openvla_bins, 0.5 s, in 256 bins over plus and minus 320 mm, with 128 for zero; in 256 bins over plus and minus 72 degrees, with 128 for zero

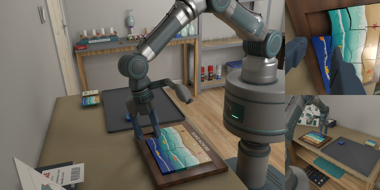R 46 132 822, 30 88 36, 94 -21 -27, 48. Base. Camera 515, -8 -91 -40

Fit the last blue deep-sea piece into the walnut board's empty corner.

110 123 144 137 226 173 135 128 128 128
